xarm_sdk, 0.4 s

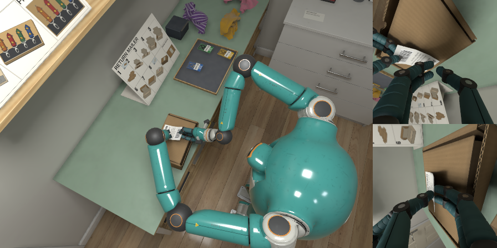R 513 -24 960, 84 8 -54, -53 -6 -84, 0, tips 0 -10 145, 12 6 146, -12 5 146. L 587 47 993, 22 -32 -92, 70 71 -8, 4, tips 0 11 145, 12 -10 146, -12 -10 146. Base. Camera 239 362 2032, 24 -37 -90, -90 -44 -5
right.set_servo_cartesian([512.9, -24.1, 959.9, -122.4, -0.5, -84.5])
right.set_gripper_position(0)
right.move_thumb(0.0, -9.9, 144.9)
right.move_index(11.5, 6.4, 146.3)
right.move_middle(-11.5, 4.8, 146.0)
left.set_servo_cartesian([587.0, 46.6, 992.8, -174.9, 22.3, 137.2])
left.set_gripper_position(25)
left.move_thumb(0.0, 11.1, 145.4)
left.move_index(11.5, -9.8, 146.4)
left.move_middle(-11.5, -9.6, 146.4)
base.move(0.0, 0.0, 0.0)

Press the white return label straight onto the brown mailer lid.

right.set_servo_cartesian([512.8, -24.5, 960.0, -122.5, -0.5, -84.5])
right.move_thumb(0.0, -8.9, 144.5)
right.move_index(11.5, 5.6, 145.9)
right.move_middle(-11.5, 3.1, 145.7)
left.set_servo_cartesian([592.3, 22.7, 980.9, -174.9, 22.2, 137.2])
left.set_gripper_position(28)
left.move_thumb(0.0, 11.0, 145.5)
left.move_index(11.5, -10.1, 146.1)
left.move_middle(-11.5, -10.5, 146.6)
base.move(0.1, -0.1, 0.0)
